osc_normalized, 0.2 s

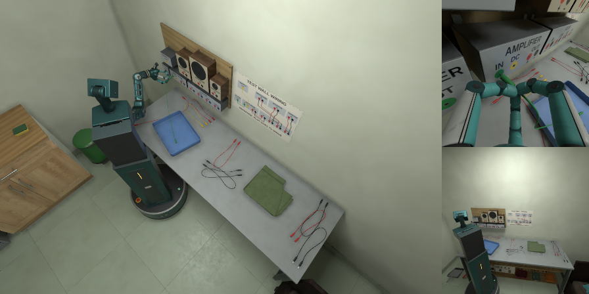R 526 -364 288, -30 -86 -40, -85 44 -30, 0, tips 0 -5 134, 8 5 138, -8 5 138. Base. Camera -979 -355 1620, 50 -14 -86, -29 -96 0

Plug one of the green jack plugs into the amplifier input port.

[0.026, -0.029, 0.001, 0.000, 0.000, 0.000, 0.81, 0.000, 0.000, 0.000, 0.000, 0.000, 0.000, 0.000, 0.000, 0.000, 0.000, 0.000, 0.000]
